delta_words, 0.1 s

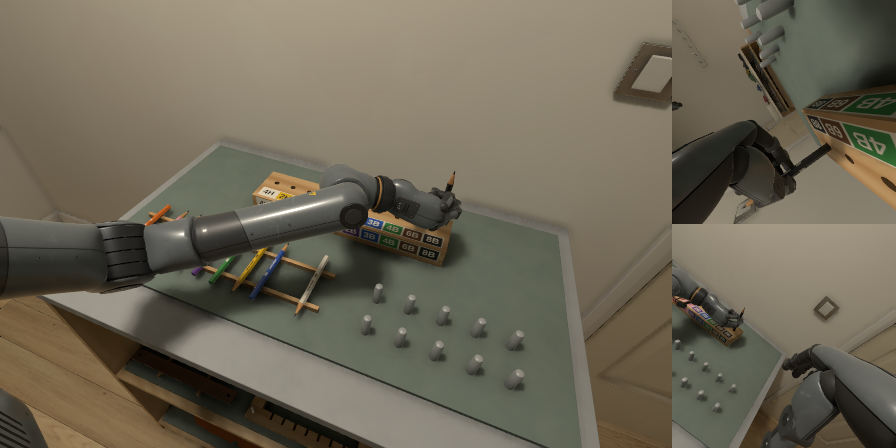R 347 230 168, 0 100 0, 33 0 94, 96, tips 17 -13 122, 29 106 123, 6 107 125, -18 107 121. L 229 431 530, 70 20 69, -68 -10 72, 6, tips 17 -37 123, 25 -60 124, 6 -58 124, -14 -43 56. Base. Camera 562, 3 69 73, 100 -4 0

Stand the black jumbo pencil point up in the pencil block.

R right 0 L down 5 close 6t500491498i500504499m500505498r500500500 B500500500
